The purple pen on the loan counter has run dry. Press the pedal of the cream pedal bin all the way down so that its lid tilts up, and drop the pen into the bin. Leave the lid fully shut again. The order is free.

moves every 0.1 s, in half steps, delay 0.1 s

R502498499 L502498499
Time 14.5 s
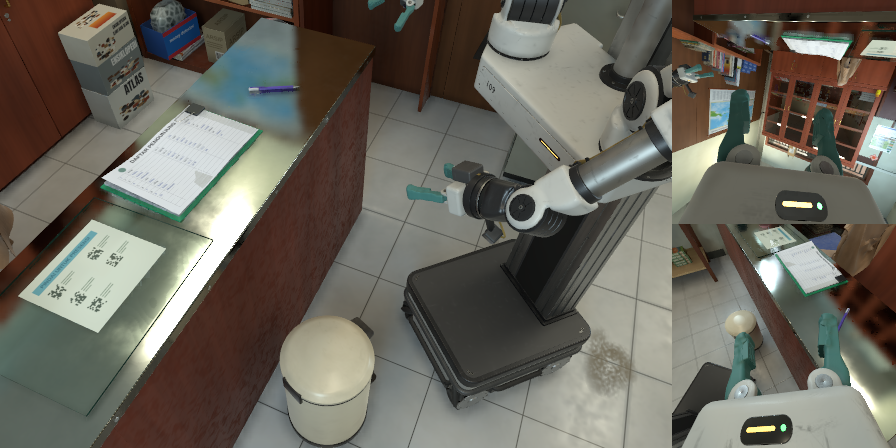C549 R532657544429542443431476569072e605570547 L543652408442542570422495438072e625572374

R502502499 L502502499
R502510499e500512500 L502512499e500512500
R500522500e500524500 L500524500e500526500
R500534500e499536498 L500534500e501536502
R502546499e500546503 L500544500e499544498
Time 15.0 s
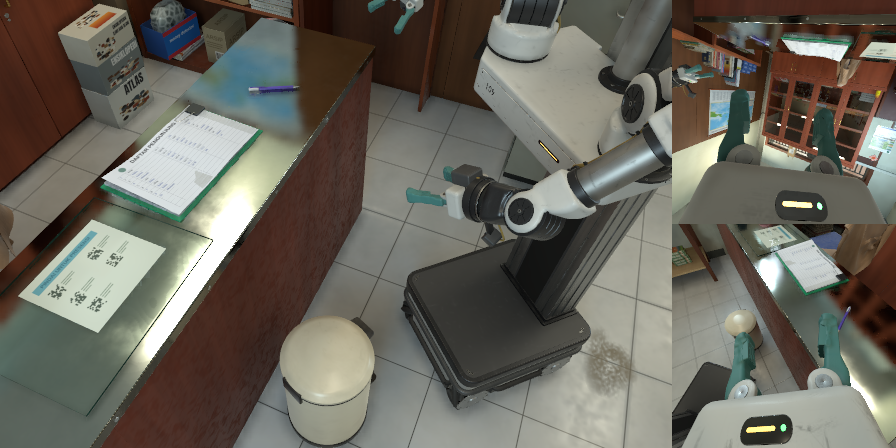C549 R532660544429542443431476568072e605574548 L543656408442542570422495438072e625576374

R502556499e501554509 L502554499e497554492
R502552499e500552507 L502554499e497552492
R500546500e500546503 L502548499e499548496
R500540500e499542498 L502540499e501542502
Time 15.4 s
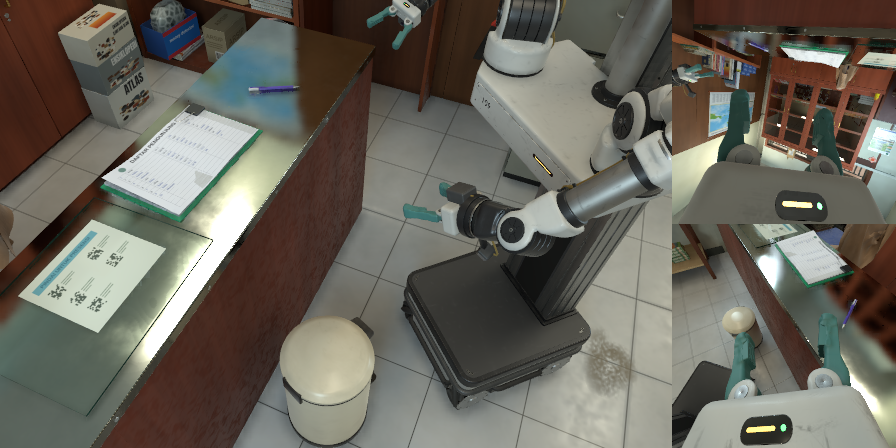C549 R532671544429542443431476568072e605584549 L543667408442542570422495438072e625586373

R502540499e499542498 L502540499e501542502
R502538499e500540497 L503540500e500540503
R503542500e500542500 L500542500e498542501
R500544500e500544500 L500544500e500544500
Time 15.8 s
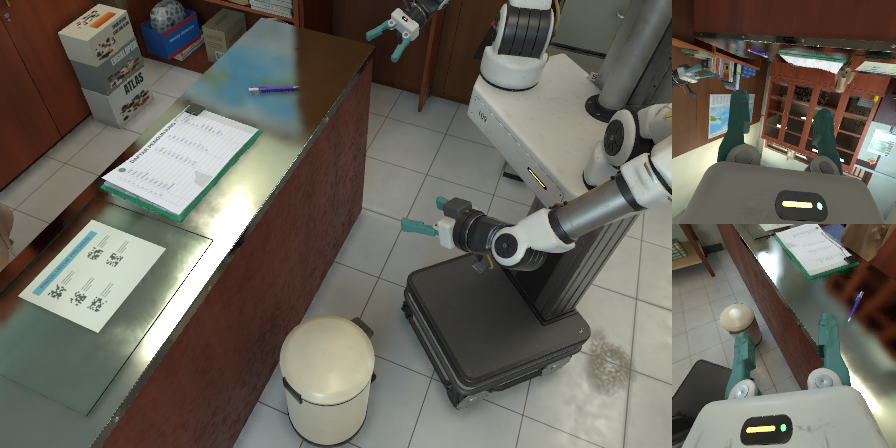C549 R532679544429542443431476568072e605593549 L543675408442542570422495438072e625595373

R500544500e500546500 L502544499e500546500
R500542500e500544500 L502542499e501544502
R503542500e502544499 L502542499e501544502
R502542499e500544500 L500542500e500544500
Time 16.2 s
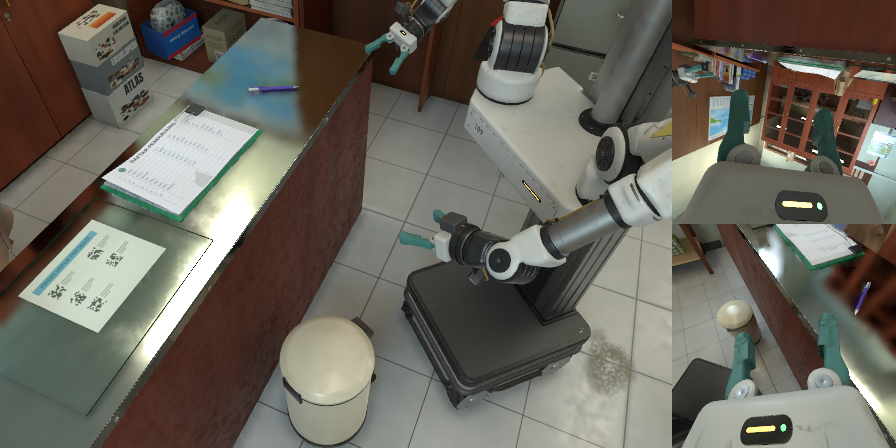C549 R532689544429542443431476568072e605602549 L543684408442542570422495438072e625604373

R502542499e500544500 L502542499e500544500
R502542499e500542500 L502542499e500544500
R502540499e499542498 L502542499e501542502
R500536500e499540496 L501538502e501540504
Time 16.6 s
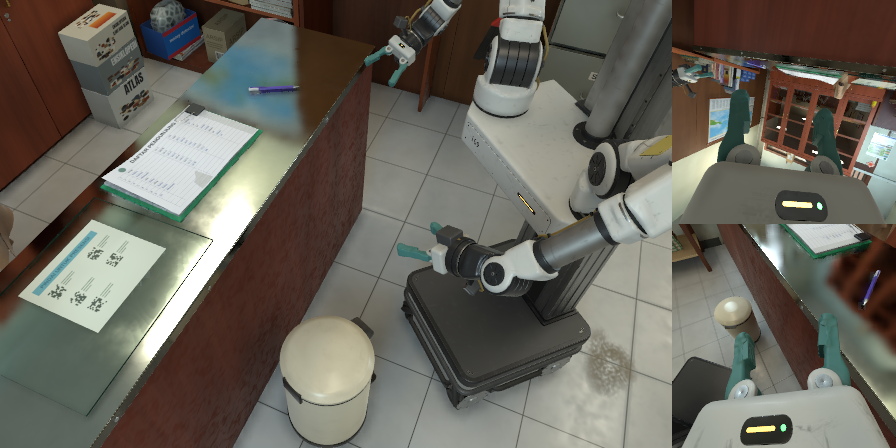C549 R533698544429542443431476568072e605611549 L543693407442542570422495438072e625613373

R500530500e500536490 L500530500e502534510
R500518500e500522490 L500518500e504522509
R502506499
hold
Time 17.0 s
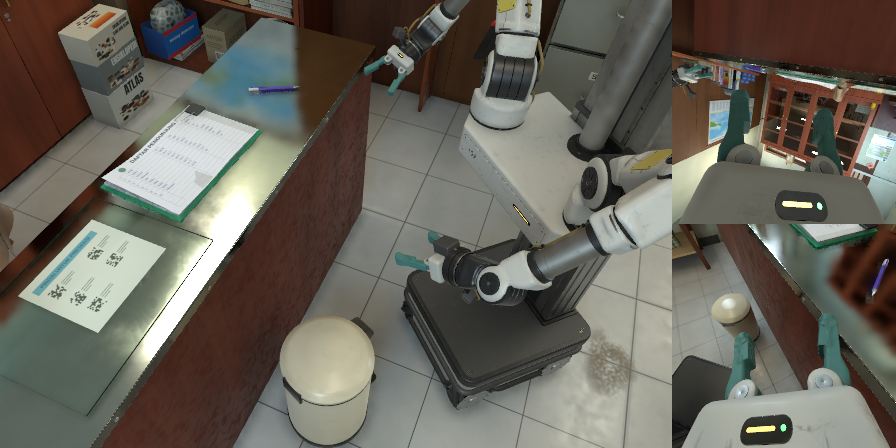C549 R532703544429542443431476569072e605616547 L543698408442542570422495438072e625618375

L502500499
hold
hold
R477496506500510490500e480488489 L482498485487504506500
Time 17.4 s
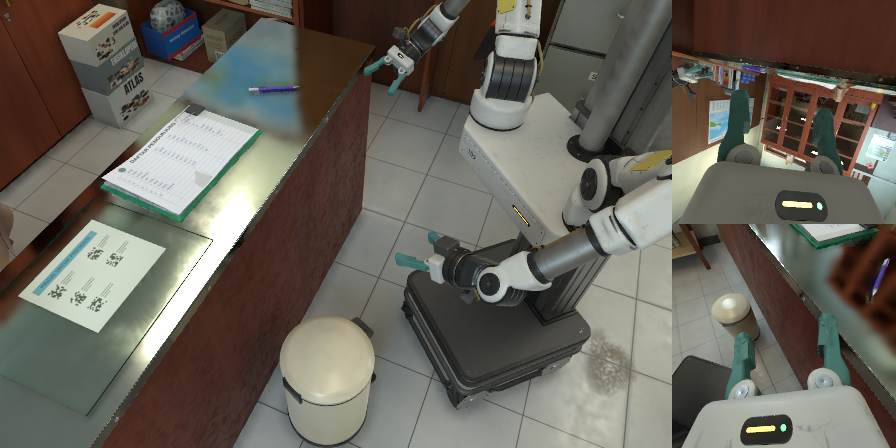C549 R532703544429542443431476569072e605616547 L543698408442542570422495438072e625618374

R452492514499520481500e460478474 L463502475474508516500
R426482523498526477500e454476469 L448530478467510519500
R409470527500528476492e457480469 L450562491467508519488
R401462530500530476500 L468586513467508516500
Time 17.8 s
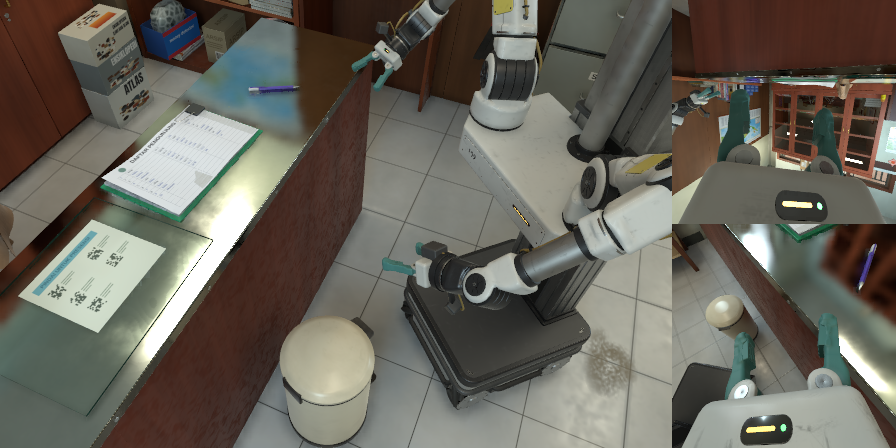C549 R519700548428552454440486579072e596612542 L534704404441549564420475446072e620623371

R401458530500530478484 L490596531467510516476
R401456533499532481500 L505598543464512515500
R401458533499532481485 L513596547464512515476
R398468532500532483500 L517596549466514514500
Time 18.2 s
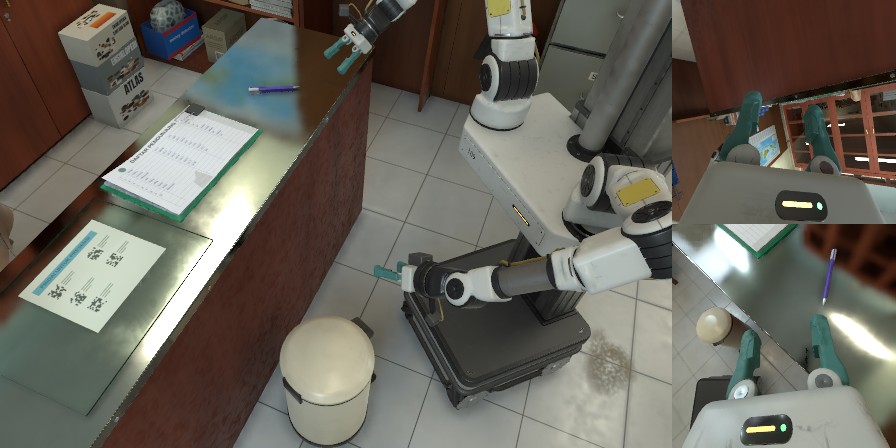C549 R499692554429563468455495589047e587610538 L533724412440557556420455461037e616640360

R395480532500534483494 L520596549465514512487
R399508527501536484500 L520594549465514512500
R410534521501536484500 L520590549466514511487
R435552516502536486500 L521592551466516511500
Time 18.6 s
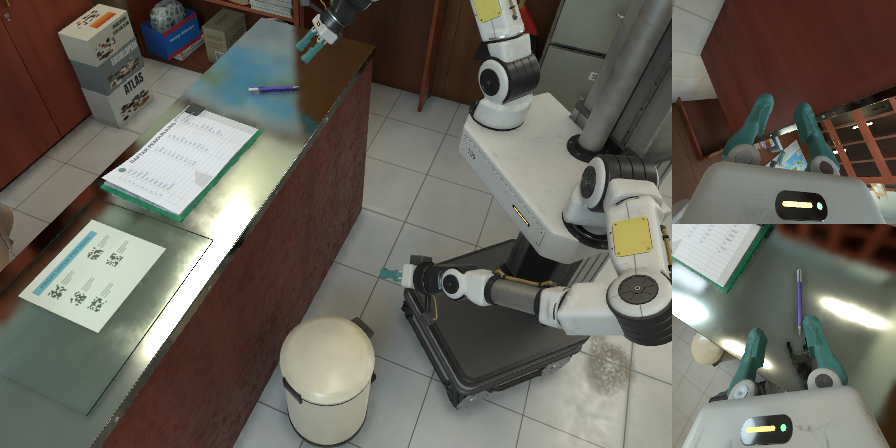C549 R479693559432571484476500597041e574615537 L536743422440564548422441481013e619670353

R461552510501534487500 L521594551465516510487
R485532506501522492500 L520594549465516510500
L520592549467516509500
R503500500 L517592549466518507500
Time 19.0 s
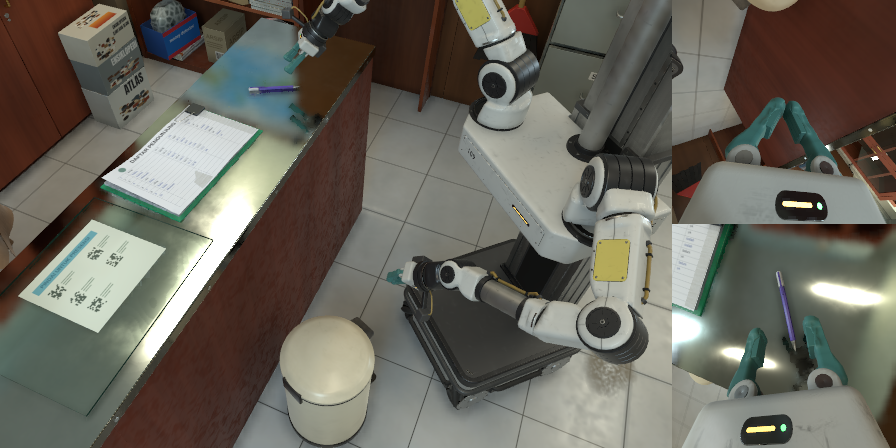C549 R473701560435576494491500600041e566618535 L540763432441570539425434505000e616691358

L515590546466518507500
L511578536467518506500
L508560526469518505500
L505532514480512502500
